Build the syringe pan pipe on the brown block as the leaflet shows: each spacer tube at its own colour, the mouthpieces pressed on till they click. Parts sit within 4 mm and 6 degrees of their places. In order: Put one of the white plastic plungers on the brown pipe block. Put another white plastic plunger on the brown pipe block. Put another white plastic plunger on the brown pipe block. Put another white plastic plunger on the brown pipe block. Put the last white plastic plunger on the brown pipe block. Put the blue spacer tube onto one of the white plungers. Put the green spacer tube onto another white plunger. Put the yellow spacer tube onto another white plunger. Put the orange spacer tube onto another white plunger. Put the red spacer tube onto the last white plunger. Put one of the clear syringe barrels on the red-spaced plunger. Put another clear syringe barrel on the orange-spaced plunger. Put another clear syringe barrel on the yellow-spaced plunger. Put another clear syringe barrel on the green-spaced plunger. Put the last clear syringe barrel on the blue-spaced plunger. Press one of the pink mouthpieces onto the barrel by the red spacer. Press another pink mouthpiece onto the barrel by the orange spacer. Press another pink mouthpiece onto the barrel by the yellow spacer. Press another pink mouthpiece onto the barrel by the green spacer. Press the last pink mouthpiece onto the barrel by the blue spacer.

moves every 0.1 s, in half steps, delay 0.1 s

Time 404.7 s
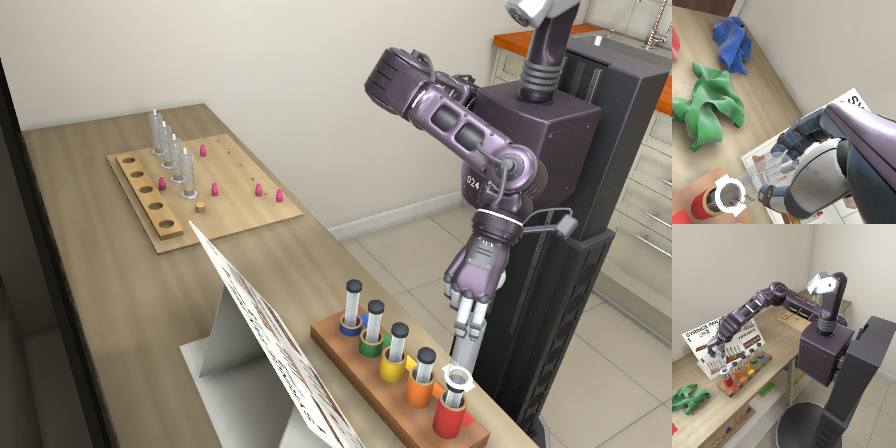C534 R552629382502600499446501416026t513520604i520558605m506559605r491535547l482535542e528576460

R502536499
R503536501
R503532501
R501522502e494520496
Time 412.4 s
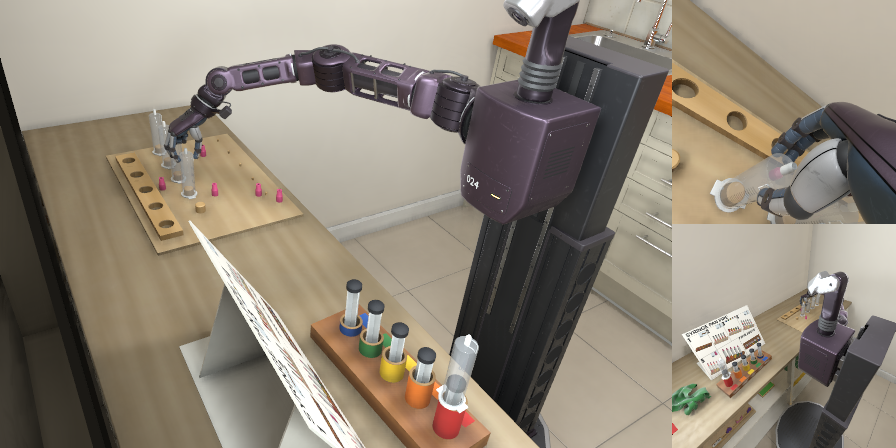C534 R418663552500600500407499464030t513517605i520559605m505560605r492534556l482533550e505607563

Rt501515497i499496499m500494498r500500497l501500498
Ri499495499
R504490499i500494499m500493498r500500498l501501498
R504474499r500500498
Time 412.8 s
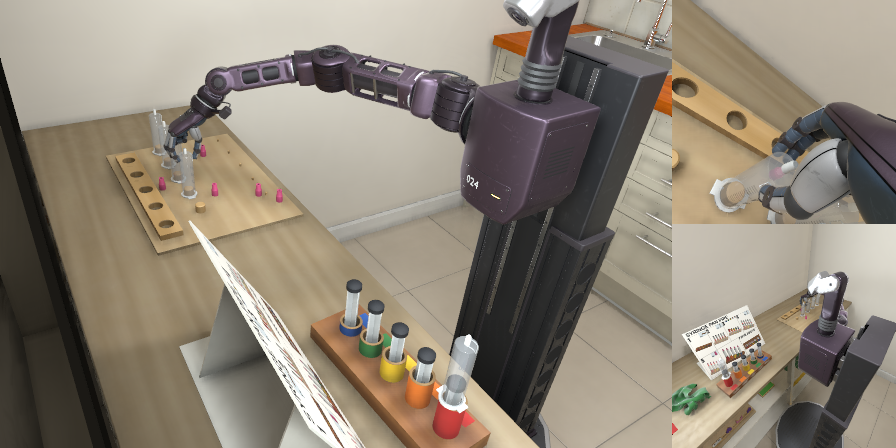C534 R418662552500600500407500464027t513520604i520559605m505560605r492534553l483533548e505607562

R503452497r500500498l500500498
R506430494
R520422478i499494499r500500498l500500498
R539426454e529466534
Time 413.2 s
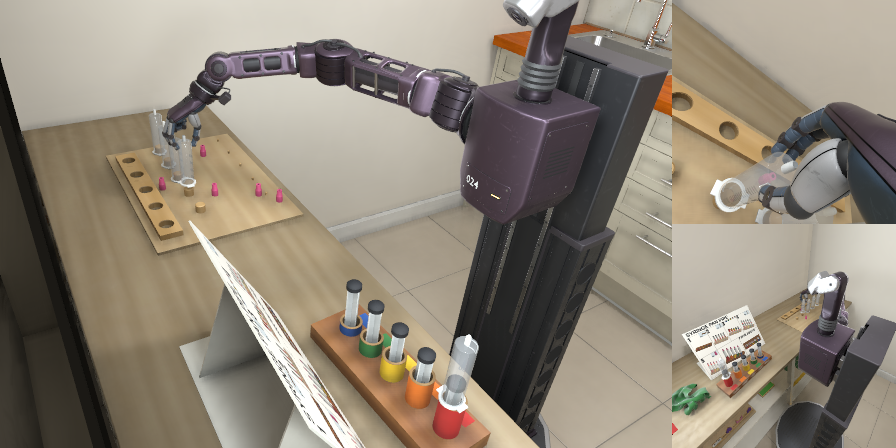C534 R419652552500600500407499464027t513520604i520559605m506560605r492534551l482533546e506604564

R555444434t501513497r500500498l500500498e533480539
R565464420t501515496i499493498m499492497r500501498l500501498e534496537
R567480415499498498500t502517495i499492498m499491497
R570484410t502518495m500490497
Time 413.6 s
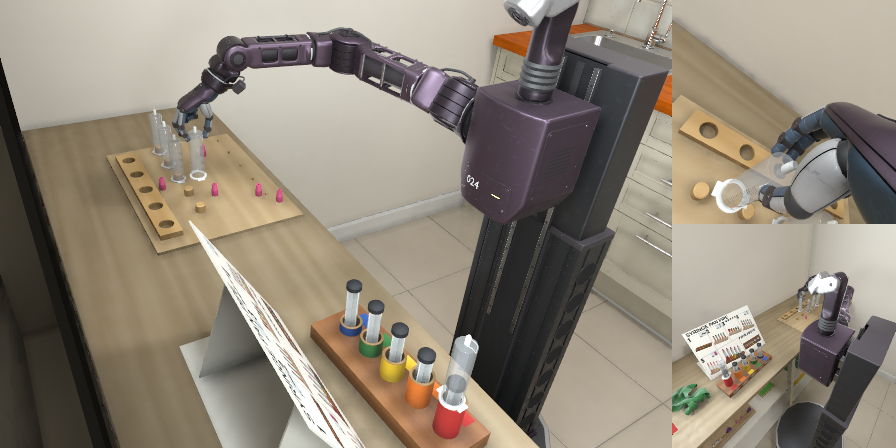C534 R431641536499600500407499464026t513520604i520558605m505559605r492534548l482534543e514600573

R570484410t502519495i498491498r500501499l500501499
R570486410m500489497
R570486410499498498500
R570486410
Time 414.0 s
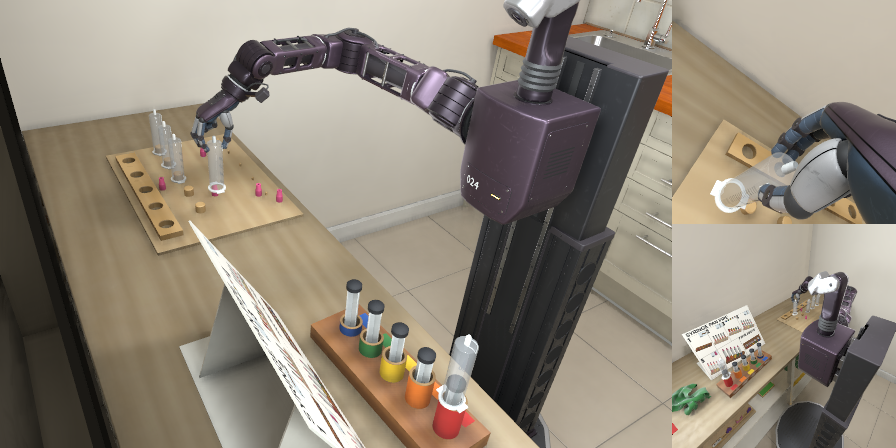C534 R446638518499600500407499463026t513520604i520558605m505559605r492535547l482535543e515600574

R570484410e489480487
R570484410500498500500e484470480
R569486412
R569486412499498498500
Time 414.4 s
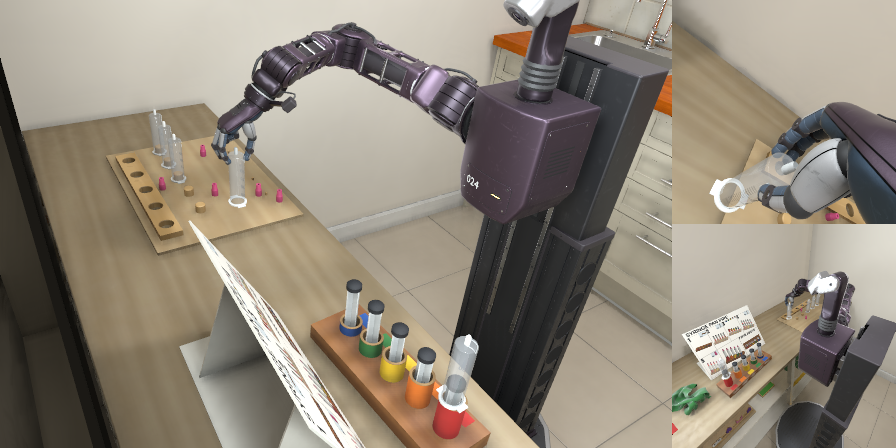C534 R458636502499600500407499462026t514520604i520558605m505559605r492535547l482535543e513596571

R569486412499498498500
R569484412
R570484410499498498500
R569486412t500519495i499491498r499501499e477440428
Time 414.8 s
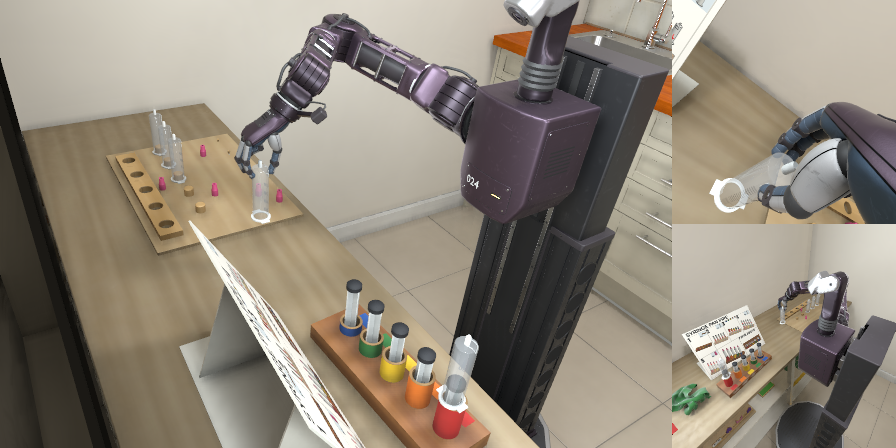C534 R473632483499600500408499462026t514520604i520558605m505559605r492535547l482535543e507589562

R569486412500498500500e483432421
R569482412500498500500e490428412
R569484412e498428405
R569484412500498500500e511422399
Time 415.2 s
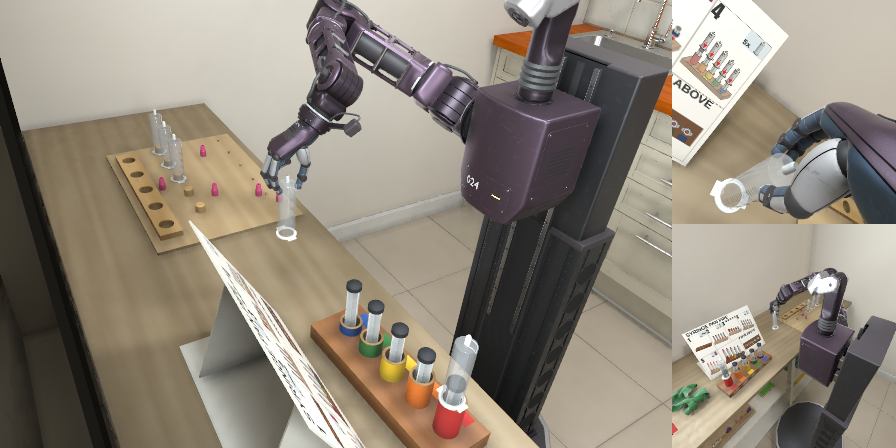C534 R487629465500600500408500460026t513520604i520558605m505559605r491536547l482535542e503576545

R569484412e517434397
R571484411e519448398
R569484414499498498500e532448398
R569484412e541454399
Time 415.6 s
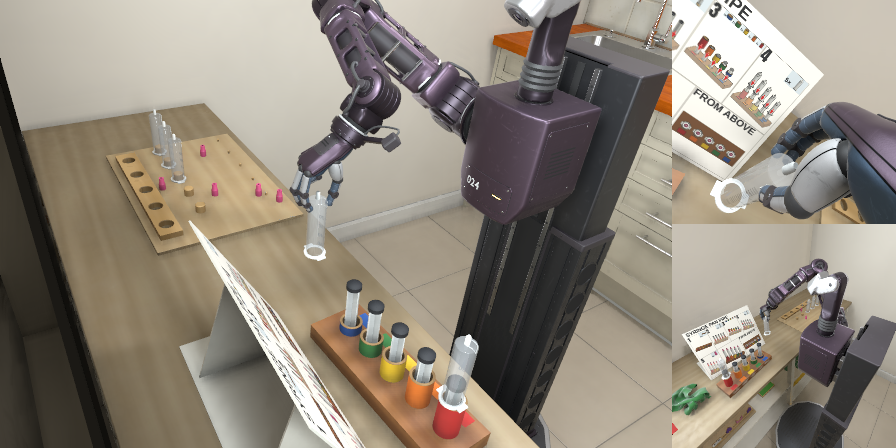C534 R503626445500600500409500459026t512520604i520558605m505559605r491536547l482535542e508559517

R569484412e542466402
R569484414e553468405
R571484411500498500500e558472407
R569484412e554486413
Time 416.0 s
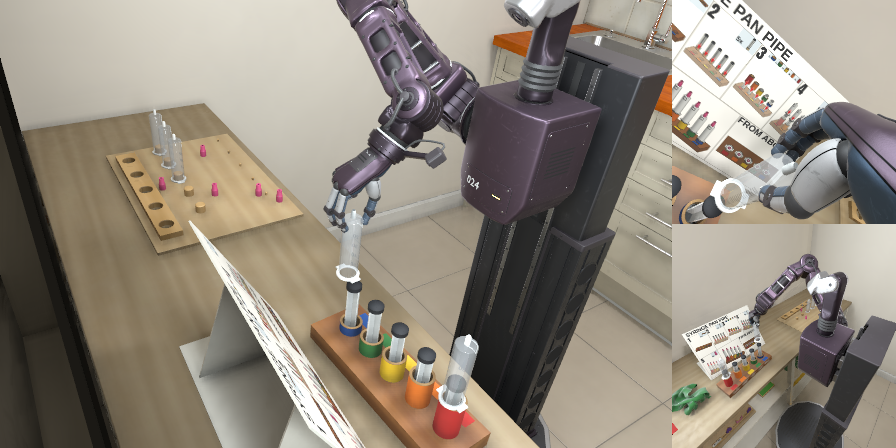C534 R515623429500600500409500459026t512520604i520558605m505559605r491536547l482535542e516553501

R569484412498498501500e545502416
R569484412498498501500e528522418
R569486412e515544416
R567486415e522546418
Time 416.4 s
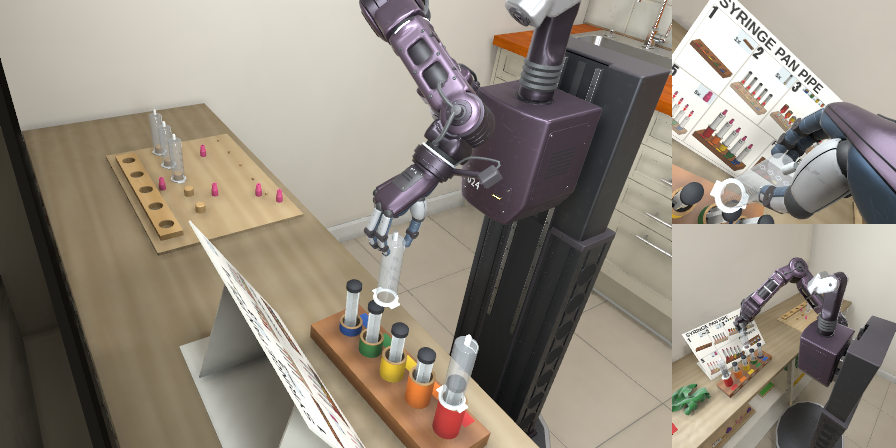C534 R531620409500600500409500458026t512520604i520558605m505559605r491536547l482535542e526556479

R563494420
R556506431500498500500
R539518454
R520526478
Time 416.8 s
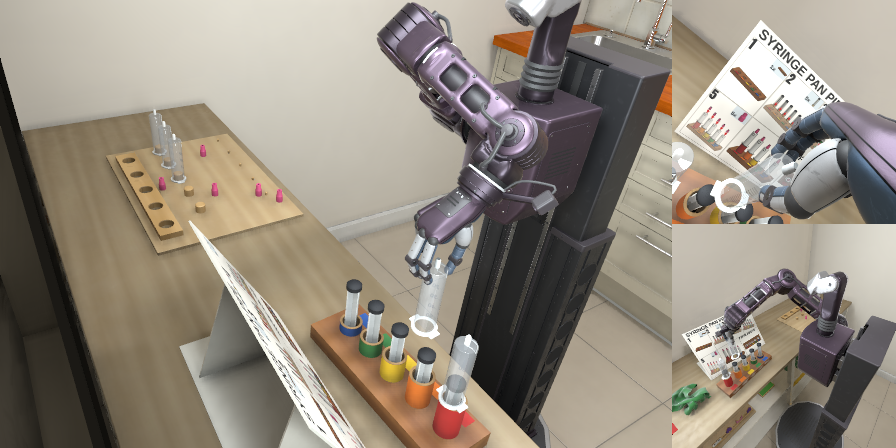C534 R543621395500600501410500457026t512520604i520558605m505559605r491536547l482535542e534563465

R504522494t502516496i499493498m500491497
R500512500t501513497i499495499m500493498
hold
hold
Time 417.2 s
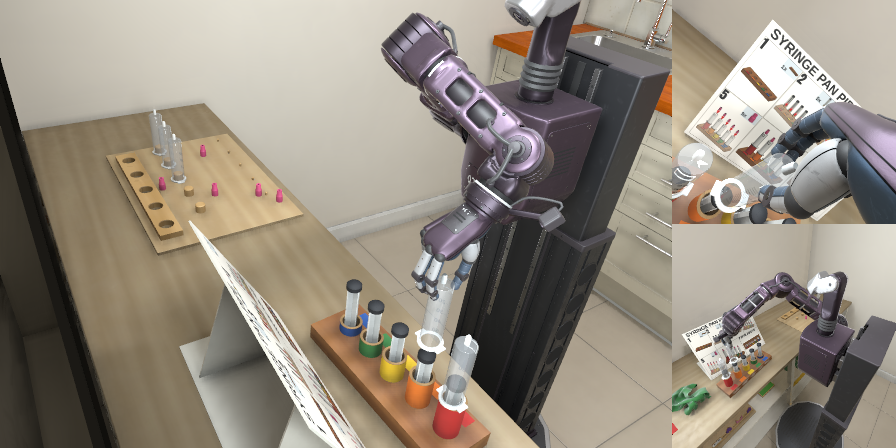C534 R543624394500600500410500457027t513519604i520558605m505559605r491536547l482535542e534564464

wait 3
R499500503
hold
R501500502
hold
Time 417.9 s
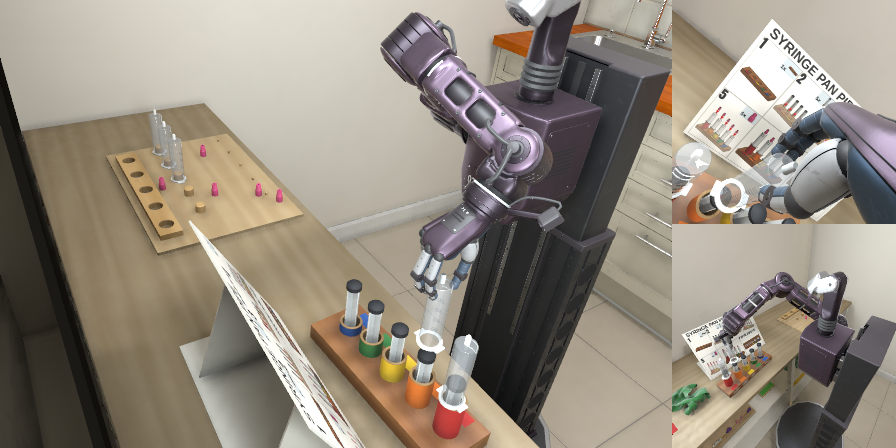C534 R543624394500600500410500457027t513519604i520558605m505559605r491536547l482535542e534564464

hold
R504510501498500501500
R506522500496502501500
R504530499
R502530499e491520493
R502536499e484530491
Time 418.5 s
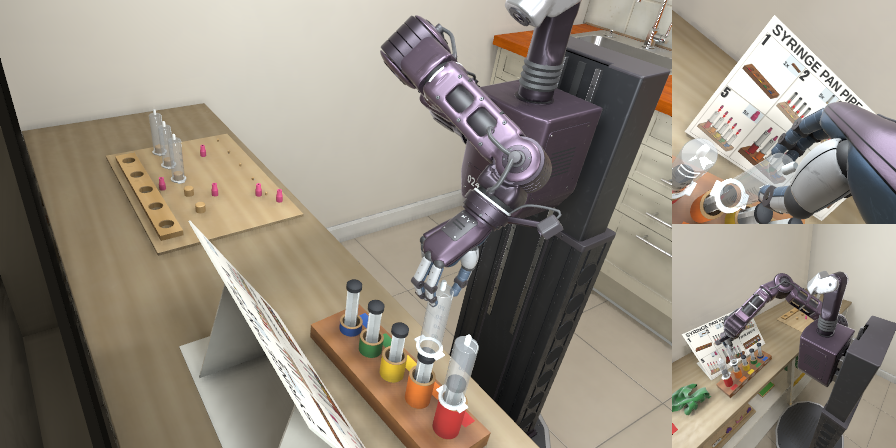C534 R543628394500600499409499458027t513519604i520558605m505559605r491536547l482535542e533567462

R502542499e485532488
R501546502e485534488
R501546502e485536488
R501538502
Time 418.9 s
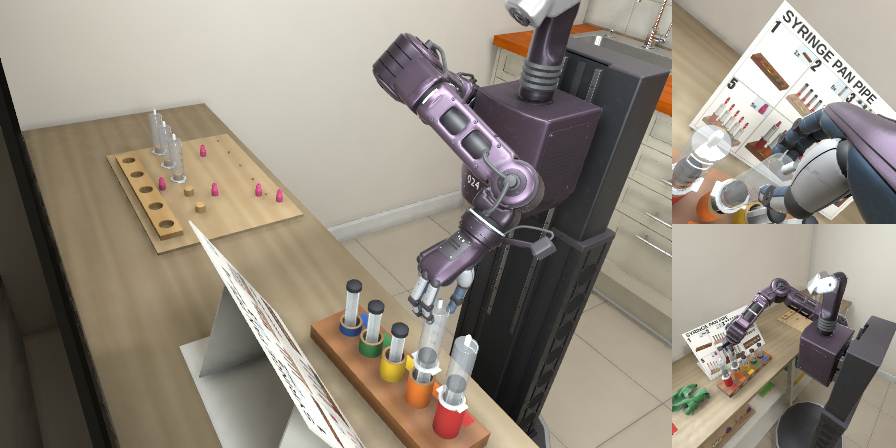C534 R543636394500600499409499458027t513519604i520558605m505559605r491536547l482535542e531572461

R502526499
R502514499
hold
hold
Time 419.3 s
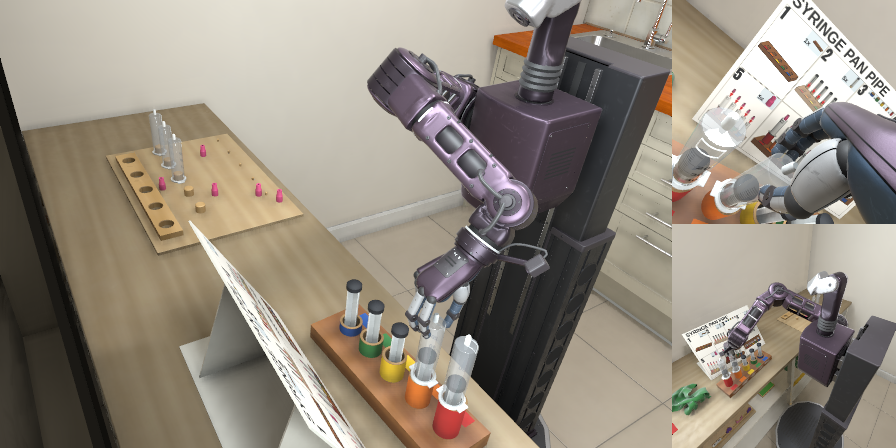C534 R543642394500600499409499458027t513519604i520558605m505559605r491536547l482535542e530576459

hold
R503498501t501507499i500497499m500496499
R503496501t499500500i500499500m500499500
Rt500498500i500502500m500502500
R500494500t500496500i500505500m500504500
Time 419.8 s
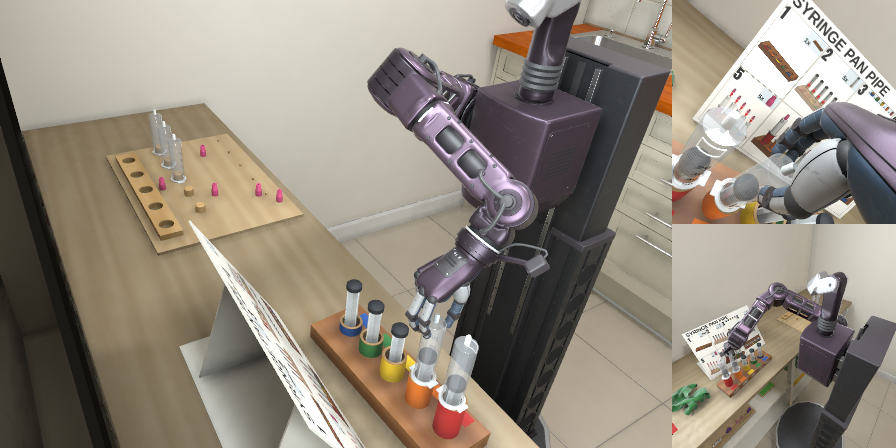C534 R543642394500600499409499458030t512517605i520559605m505560606r491536547l482535542e530576459

R500482500t500495500i500507500m500507500r500500501l500500501
R501466502t500498500i500503500m500503500
R496446508500498500500t500496500i500505500m500504500r500498505l501498504e501464521
R485438518500496500500r500499503l501497504e495452534
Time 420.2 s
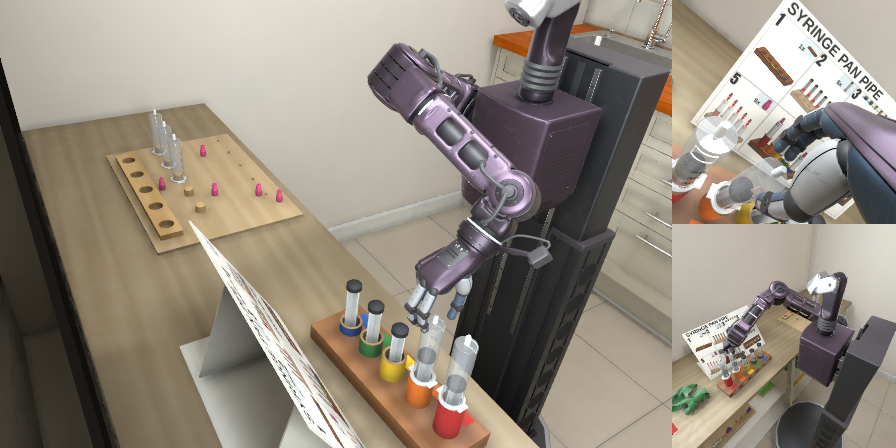C534 R543637394500600499409499458038t512514605i520564605m505565606r491536548l481535543e530575460

R465460544500490500500i500503500r500499505l501498504e464460555
R444490569500482500500r500499504l500500503e434476576
R429508582500480500500r500499504e432478590
R428512585502480499500r500500502l500500502e442474595
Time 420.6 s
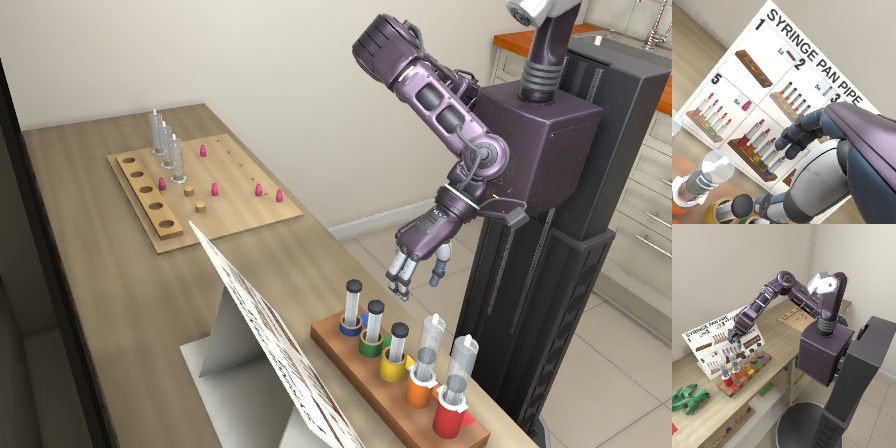C534 R534631404500600498414499450044t512511605i520568605m505568606r491534554l482533548e523567470

R432514583502480499500r500500501e444484598
R434514583502480499500e442502601
R432516583502480499500e444514607
R431514582502480499500e446528610
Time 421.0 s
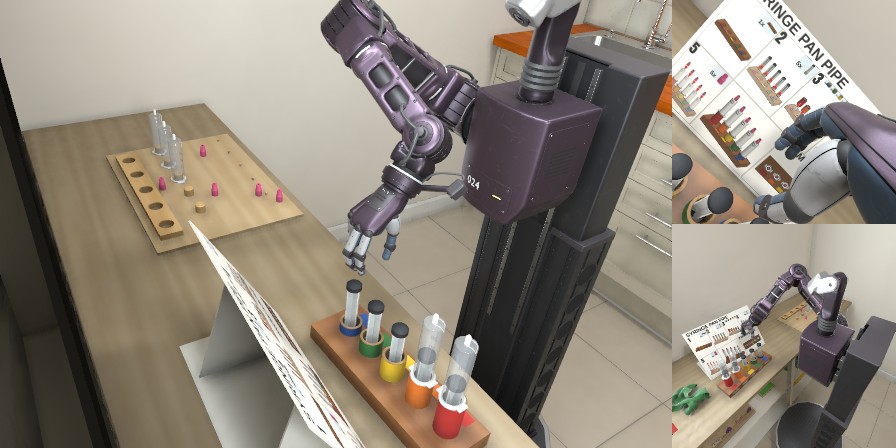C534 R519634422500600499422499438044t512511605i520568605m505568606r491534555l482533550e510564491

R431514582500480500500
R431514582501480502500
R433514581501480502500
R433514581502480499500
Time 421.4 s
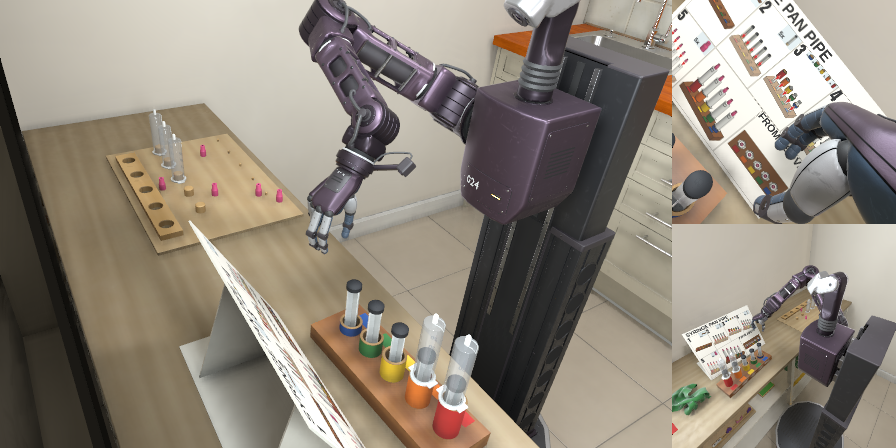C534 R504637439500600499432499427044t512511605i520568605m505568606r491534555l482533550e500571515

R431514582502480499500e500534614
R431514582500480500500e510534607
R433514581501480502500e516540598
R433514581503480501500e517550591
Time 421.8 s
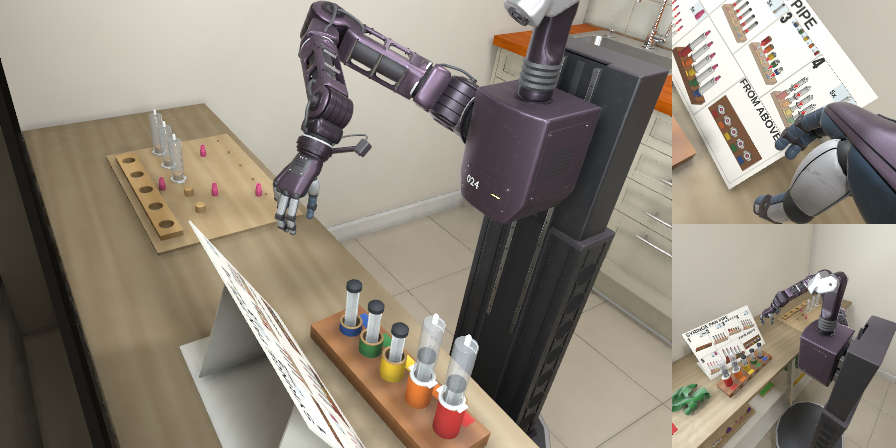C534 R490640456501600499443499418044t512511605i520568605m505568606r491534555l482533550e500578539

R431512582503478501500
R431514582500478500500e521556571
R431514582500480500500e521550560
R432514579501480502500
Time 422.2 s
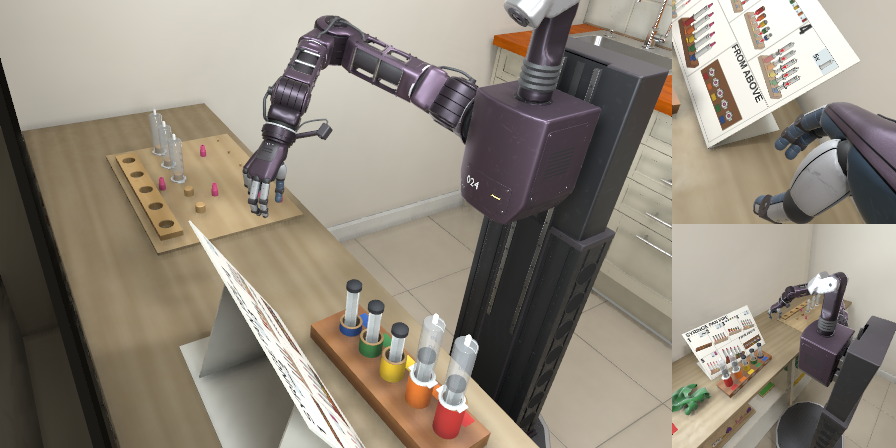C534 R475643473501600499456500410044t512511605i520568605m505568606r491534555l482533550e504589556

R432514579503478501500
R431514582503478501500
R431512582501478502500
R432514579501480502500
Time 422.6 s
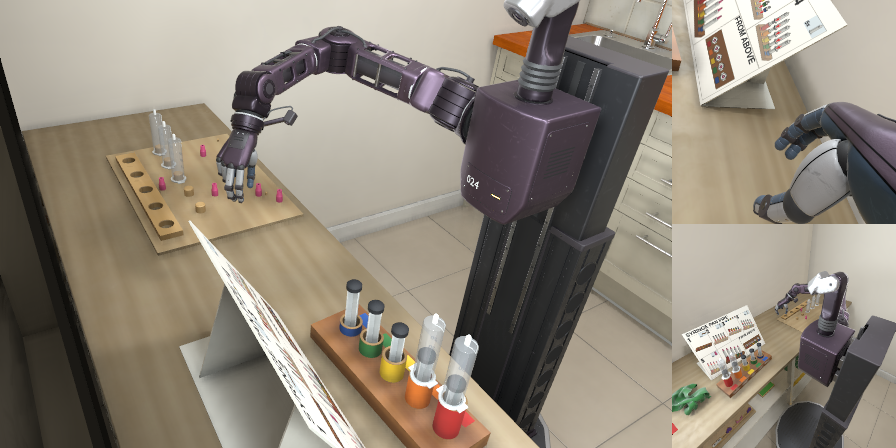C534 R460646490501600500470500405044t512511605i520568605m505568606r491534555l482533550e507596564

R440512570501482502500
R449510560501484502500
R464506542501488502500
R478504527503492501500
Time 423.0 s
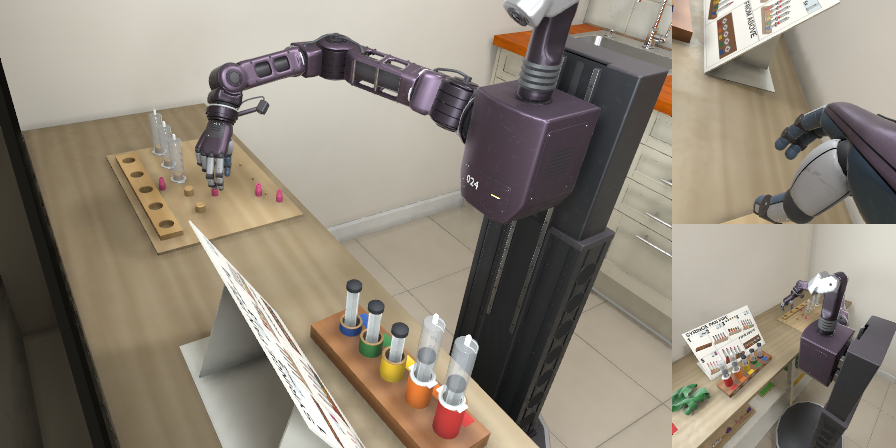C534 R447649505501600499483499402044t512511605i520568605m505568606r491534555l482533550e505600562

R489502512
hold
R502498499
hold
hold
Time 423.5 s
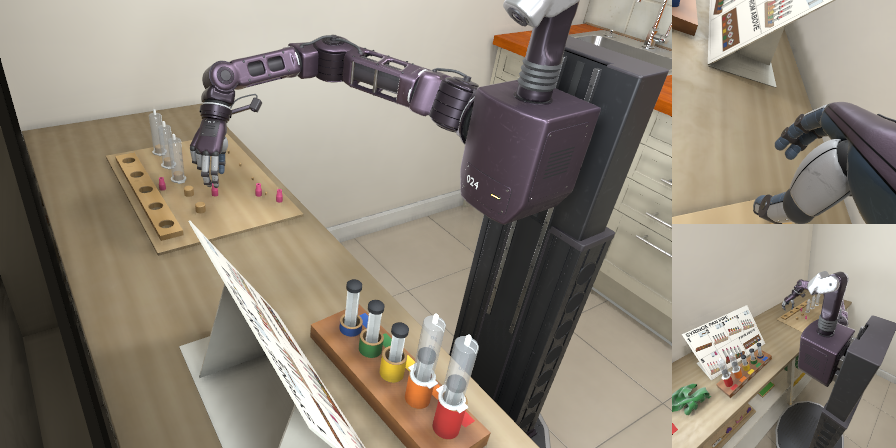C534 R445649507501600500484500401044t512511605i520568605m505568606r491534555l482533550e504601561

hold
hold
R503498497e499492498
hold
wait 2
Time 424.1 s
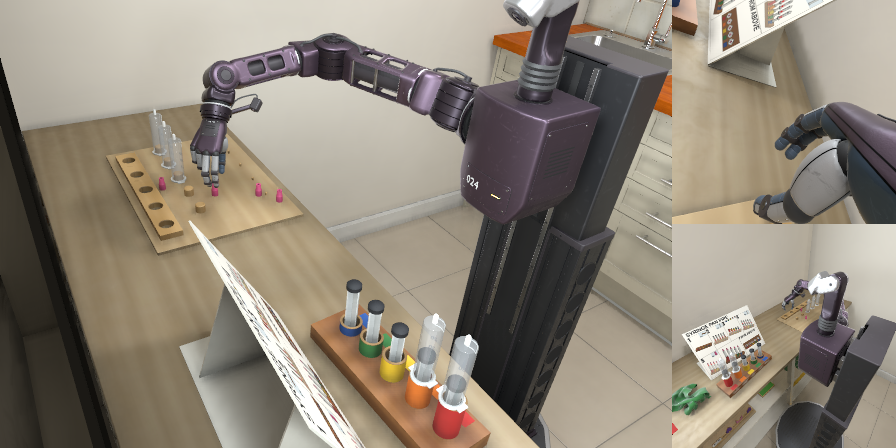C534 R445649507500600500484500401044t512511605i520568605m505568606r491534555l482533550e504600561

hold
B500495500
B500487500
B500478500
B500470500
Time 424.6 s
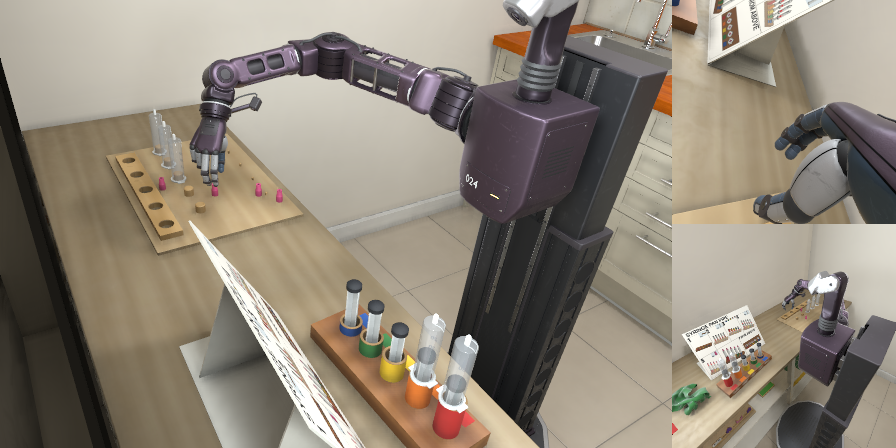C534 R444649509500600501484501401044t512511605i520568605m505568606r491534555l482533550e502600566

B499463500
B499456501
B500450501
B500446500
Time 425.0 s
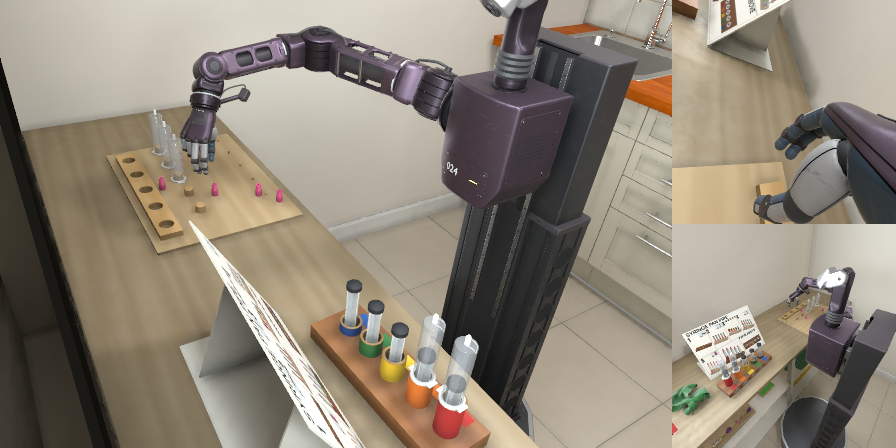C534 R435649524500600500484500401044t512511605i520568605m505568606r491534555l482533550e492600581

B499445500
B499444500
B500444500
B500446500
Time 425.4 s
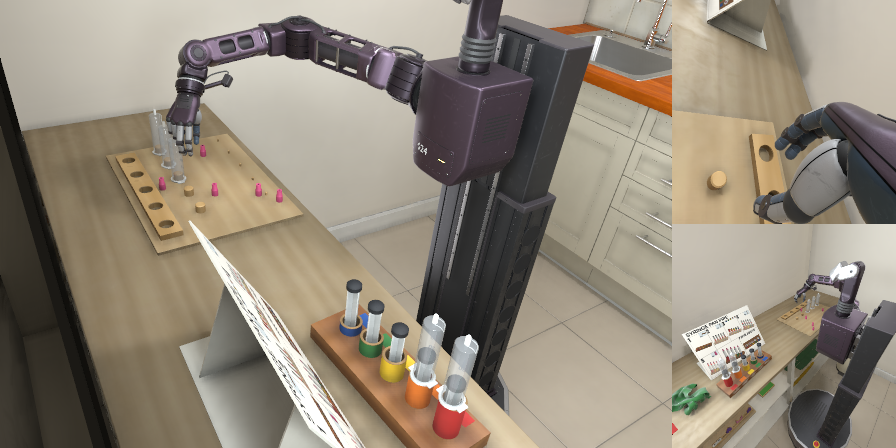C534 R424649543501600500484500401044t512511605i520568605m505568606r491534555l482533550e483600597

B499450501
B499455501
B500460500
B500469500
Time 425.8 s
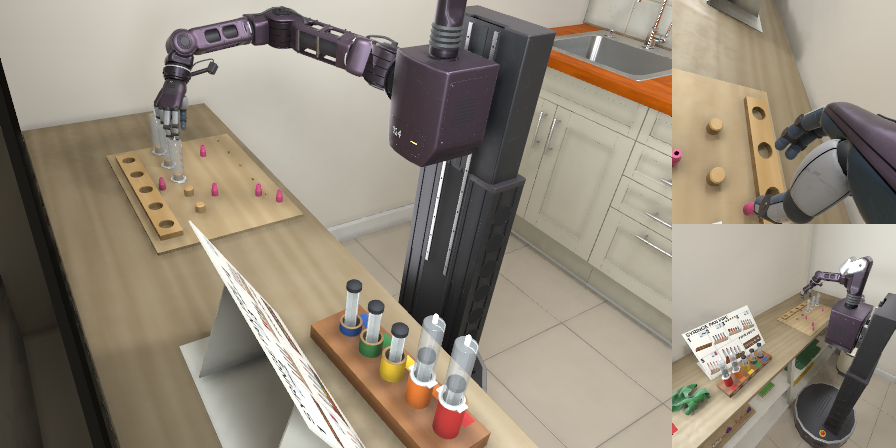C534 R412649562501600500485500401044t512511605i520568605m505568606r491534555l482533550e471599616

B500477500
B500486500
hold
hold
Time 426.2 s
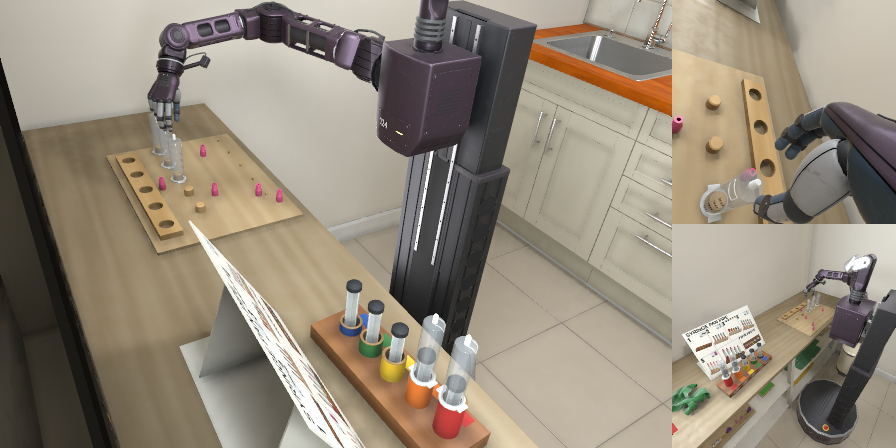C534 R407649571501600500485500401044t512511605i520568605m505568606r491534555l482533550e466599625

hold
hold
hold
R501512504t500501500i500499500m500499500
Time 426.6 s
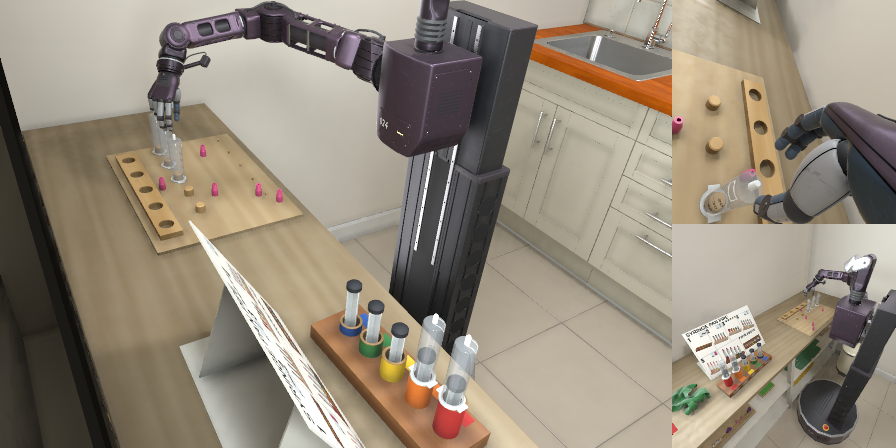C534 R407649571500600500485500401044t512511605i520568605m505568606r491534555l482533550e466600625

R503526503t501507499i500497500m500496499
R503538503t500501500i500499500m500499500
R503546501t500508499i500496499m500496499r500500499
R502546499t500498500i500499500m500501500r500500501
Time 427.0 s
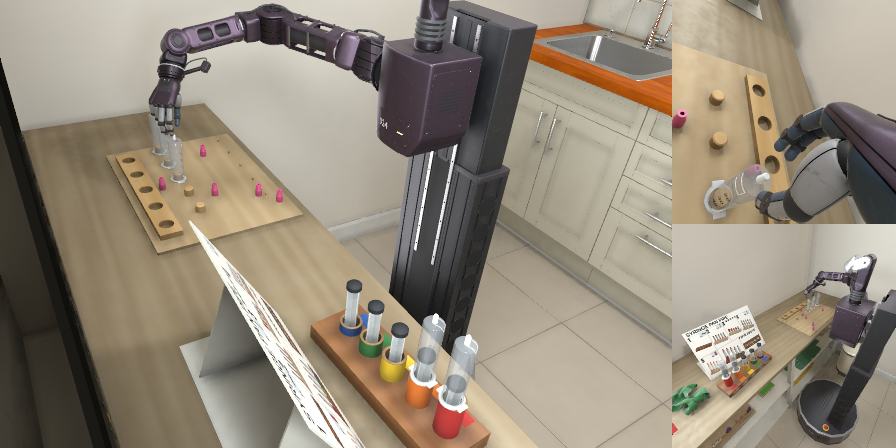C534 R407654571501600500485500401038t513515604i520566605m505565605r491534555l482533550e466601626

R502538499t500504500i500495500m500495500
R504526499t500503500
R504514499i500495500m500495500
Rt500503500i500495500m500495500
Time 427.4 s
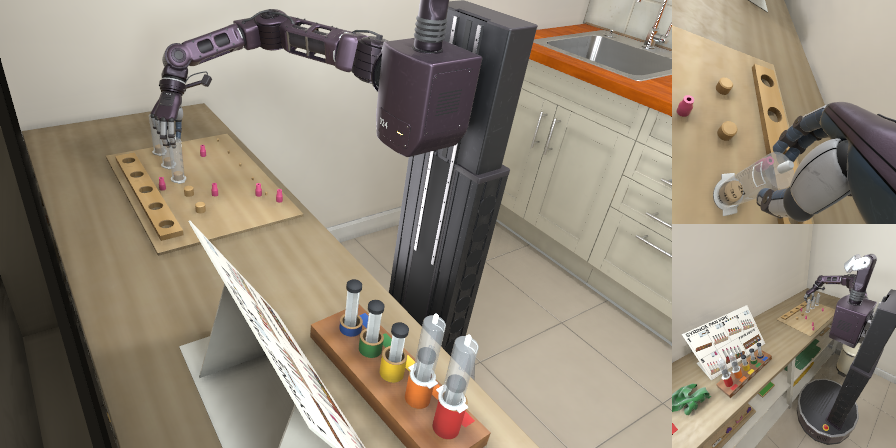C534 R407662571501600500484500401031t513518604i520561605m505561605r491533556l482533550e465604625

Rt500499500i500501500m500499500r500500499
R502500499t500507499i499498499m500497499
Rt501515497i499495499m500495498r500500497l501500498
Rt501517496i499492498m500493497
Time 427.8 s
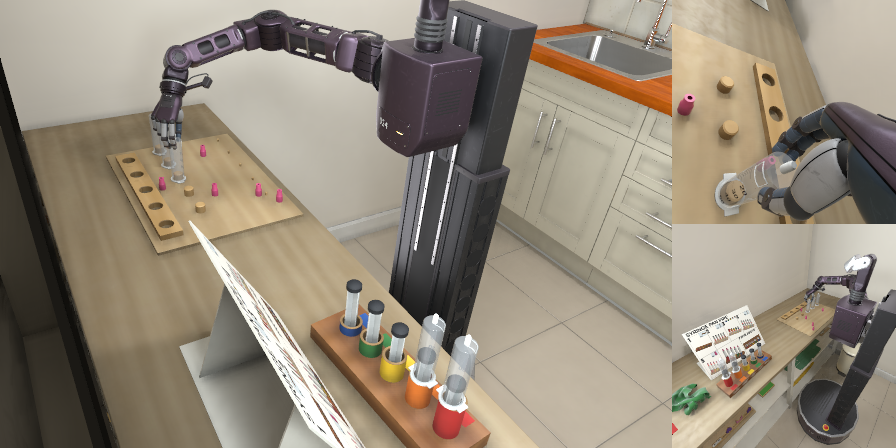C534 R407663571500600500485500401028t513519604i520560605m505559605r491533555l482533550e465605625

R502490499t501515496r500500497l501500498
R502474499t501516496i499491498m500491497l501500498
R508454493r500500498
R515434482i499491498r500500498l500500498
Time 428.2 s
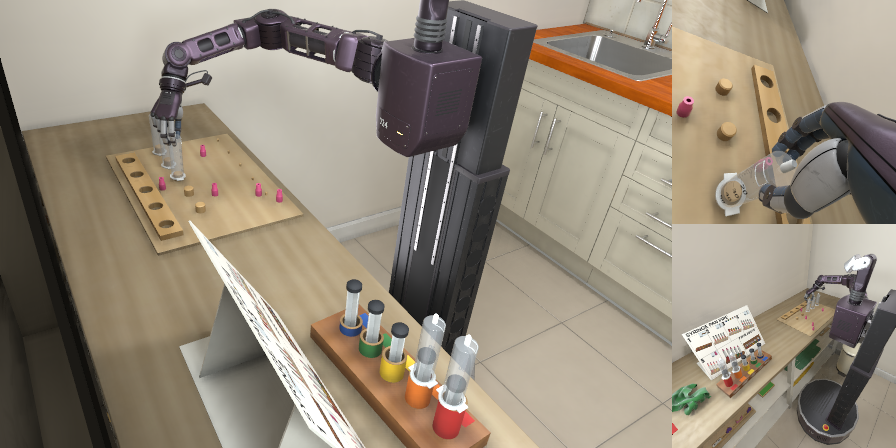C534 R407660571501600500485500401026t513520604i520559605m505559605r492533552l483533547e465604625

R533434461e506470506
R556454436500498500500t502519495i499491498r500500498l500500498
R571472418m500491498r500500498
R575478412l500501498
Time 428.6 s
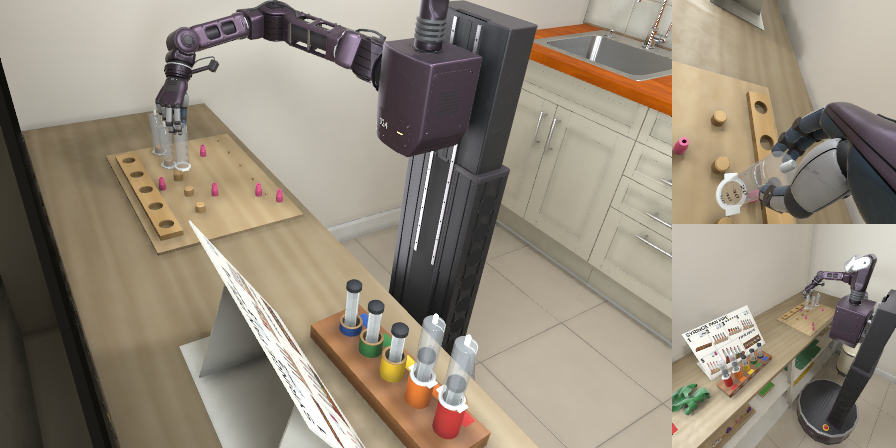C534 R417648560500600500485500401026t513520604i520559605m505559605r492533550l482533545e467598627

R573478413500498500500i499490498m500490497r500501498
R575478412e490474478
R576478414499498498500e487468470
R576478414
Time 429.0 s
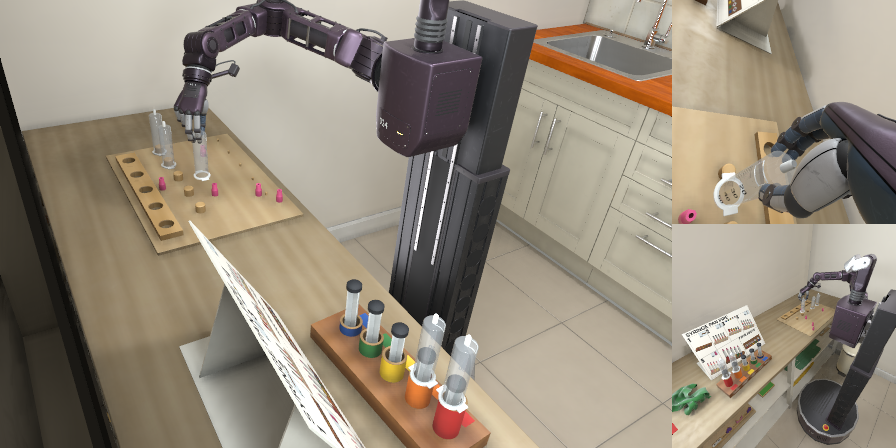C534 R431644544500600501486501401026t513520604i521559605m505559605r492534548l482534543e466595624

R573478413500498500500
R573478413
R573478413498498501500e483460440
R576478414e487456433
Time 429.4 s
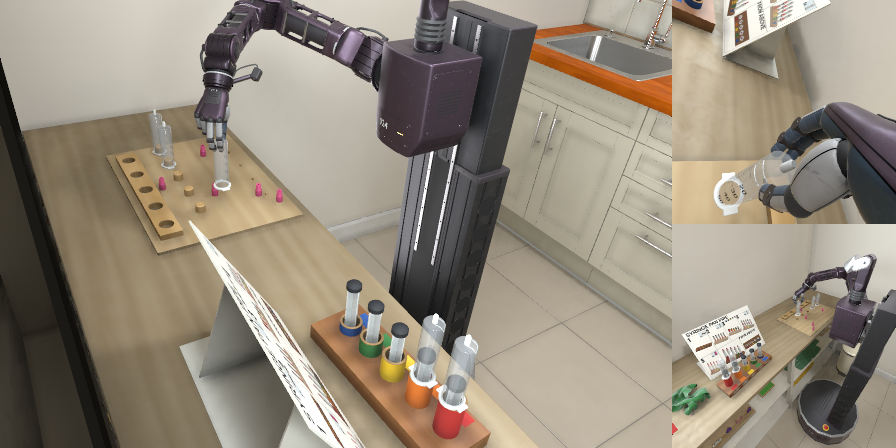C534 R446640526500600501487501401026t513520604i521559605m505559605r492534548l482534543e462588614

R576478414499498498500e490454425
R576480414
R573480413
R574478415498498501500
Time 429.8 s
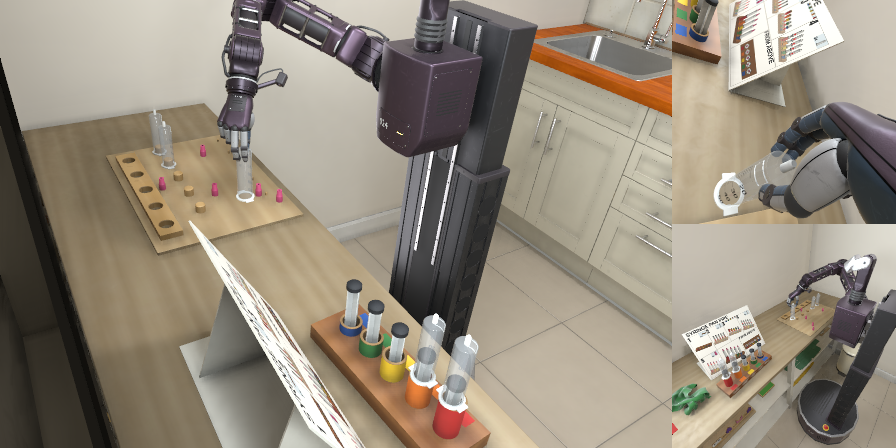C534 R461636508501600501489501401026t513520604i521559605m505559605r492534548l482534543e460578598

R576478414e512460407
R574478415e519462404
R573478413500498500500e524468405
R575478412e530474405
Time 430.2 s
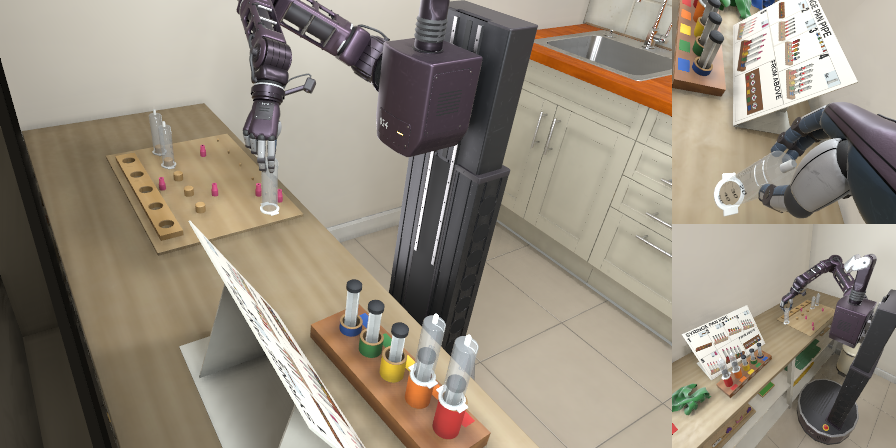C534 R476631490500600501490501401026t513520604i521559605m505559605r492534548l482534543e462570579

R576478414498498501500e535478407
R574480415e540484409
R569480420498498501500e542488415
R565482426e541494424
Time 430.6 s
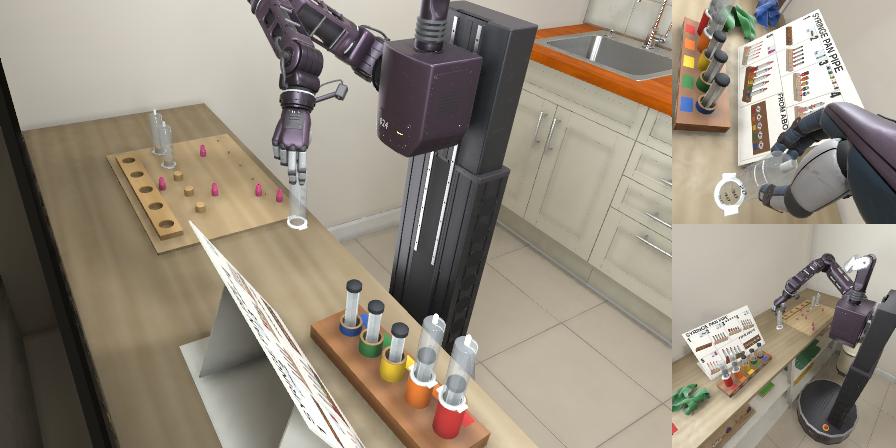C534 R492627472500600501491501400026t513520604i521559605m505559605r492534548l482534543e469566559

R553484441e535496443
R535490460e527500461
R520494478e515500478
R509496490
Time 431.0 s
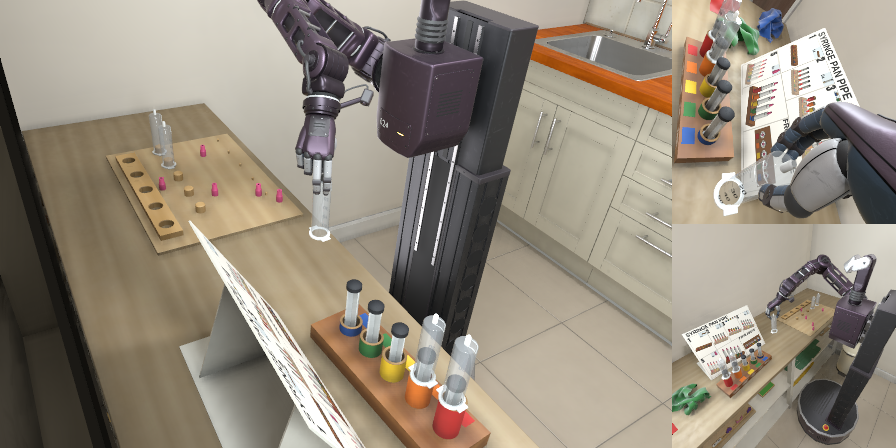C534 R501624461500600500491500400026t513520604i521559605m505559605r492534548l482534543e477565546

hold
hold
R501500502
B500501500
B500507500
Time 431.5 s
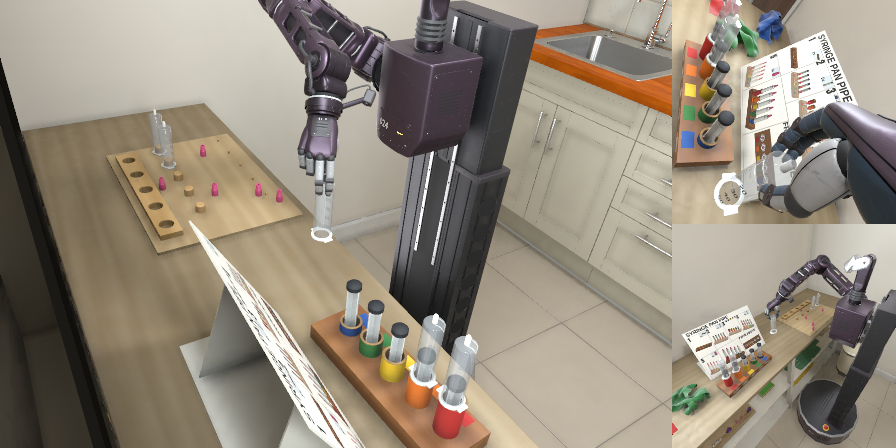C534 R502624460500600500492500400026t513520604i521559605m505559605r492534548l482534543e478565545

B500518500
B500531500
B500543500
B500552500
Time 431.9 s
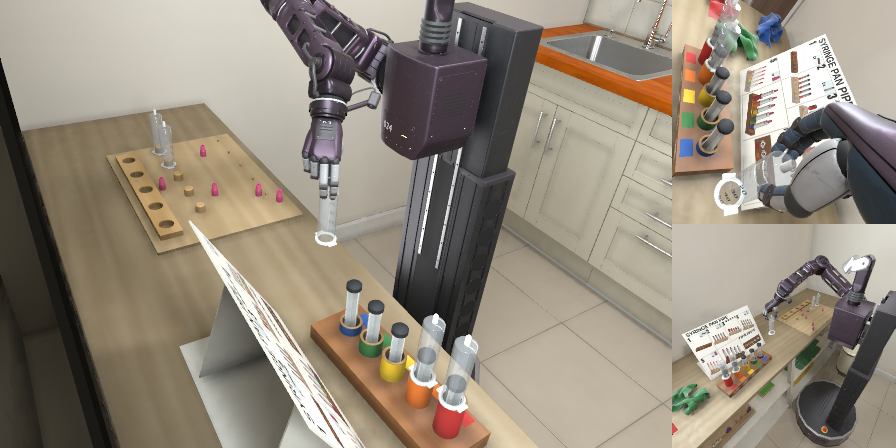C534 R505624455500600500491500400026t513520604i521559605m505559605r492534548l482534543e482565538

B500558500
B500561499
B499562499
B499560500
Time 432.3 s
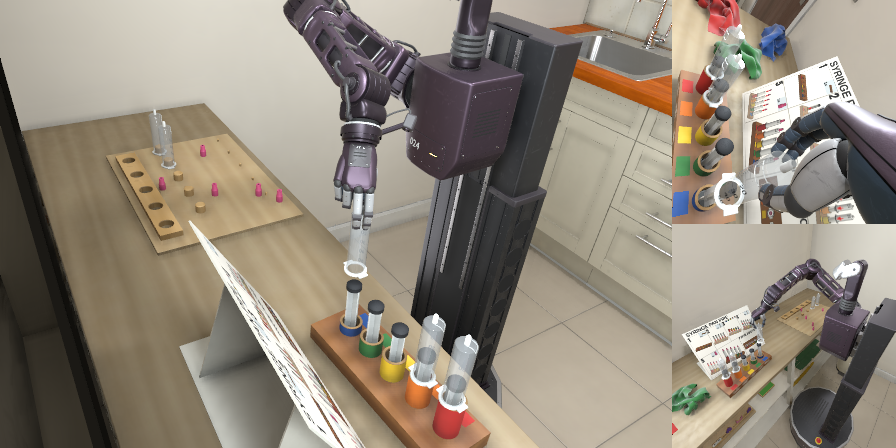C534 R518624433500600500491500400026t513520604i521559605m505559605r492534548l482534543e494565517

B500556500
B500549500
B500539500
B500527500
